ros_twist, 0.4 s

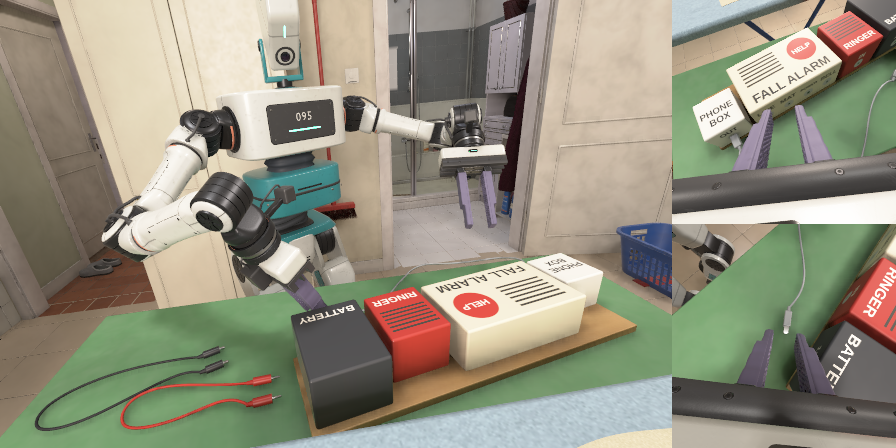R 486 -234 71, -6 47 -88, 99 11 -1, 31. L 590 111 155, 49 -49 -72, -71 -71 0, 32. Base. Camera 909 -471 410, -76 54 -36, 61 79 -9

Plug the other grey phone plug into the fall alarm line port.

right_twist: {linear: {x: 0.003, y: 0.028, z: -0.086}, angular: {x: 0.00, y: -0.02, z: -0.04}}
right_gripper: {position: 0.018}
left_twist: {linear: {x: 0.000, y: 0.000, z: 0.000}, angular: {x: 0.00, y: 0.00, z: 0.00}}
left_gripper: {position: 0.032}
cmd_vel: {linear: {x: 0.000, y: 0.000}, angular: {z: 0.000}}
